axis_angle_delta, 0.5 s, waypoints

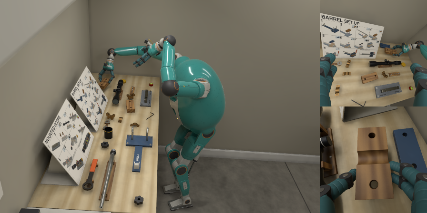R 558 -451 63, 28 52 -80, 87 -49 -1, 50, tips 0 -34 145, 12 33 147, -12 33 147. L 396 46 461, 60 -54 -59, -44 -84 32, 126, tips 0 75 145, 12 -74 147, -12 -74 147. Base. Camera 786 1850 1186, -25 -83 -50, -97 25 7

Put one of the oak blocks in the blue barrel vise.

right position: -0.7 11.0 8.5; rotation: -0.08 0.05 -1.00 18.2; gripper: 3.6; thumb: 0.0 2.5 -0.7; index: 0.0 -2.0 -0.4; middle: 0.0 -2.0 -0.4
left position: 0.0 0.0 0.0
